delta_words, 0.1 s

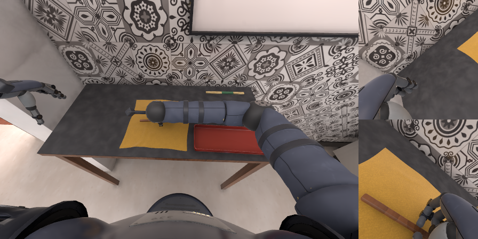R -84 520 378, 0 100 0, 2 0 100, 2, tips 17 34 106, 19 58 108, 6 45 62, -10 43 56, -22 42 51. L -447 342 306, 0 100 0, -5 0 -100, 96, tips 15 12 123, 21 -106 124, 4 -106 125, -13 -107 122, -28 -104 102. Base. Head 3 53. Camera 545, 0 80 60, 100 0 0

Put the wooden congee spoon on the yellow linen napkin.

R right 1 down 14 close 2t500506497i501494497m500500500r500500500l501499500 L right 0 B500500500
